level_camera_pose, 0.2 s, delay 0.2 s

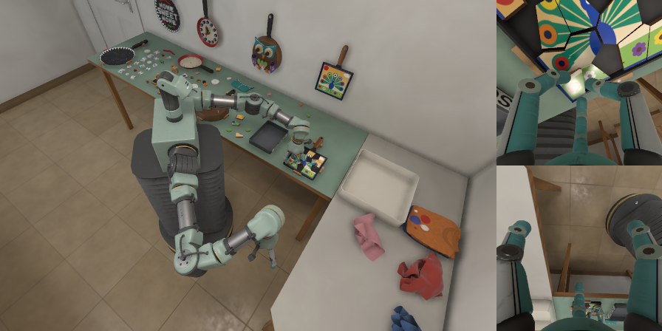R 99 924 309, 0 100 0, -47 0 88, 142, tips 0 -82 147, 71 41 147, -71 41 147. L 307 1090 860, -2 100 -8, 81 -4 -58, 33, tips 0 18 143, 26 -8 146, -27 -10 146. Base. Camera 1128, 4 80 60, 100 -5 0
R525731327500600500453500588142t500500500i500500500m500500500 L577772465498600492581496442033t500500500i500500500m500500500 B500500500

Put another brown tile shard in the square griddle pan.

L576774466514598486579481442019i485502495m515503495
